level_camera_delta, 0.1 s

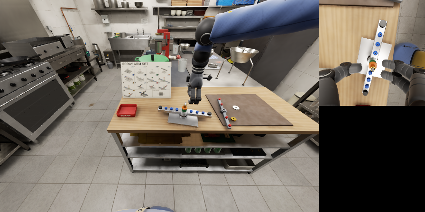R 196 401 532, 0 100 0, -3 0 -100, 46, tips 0 -35 159, 15 33 160, -15 33 160. Base. Camera 1410, 0 65 76, 100 0 0

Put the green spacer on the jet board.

R477501497500514500499t500500500i500501500m500500500 B500500500
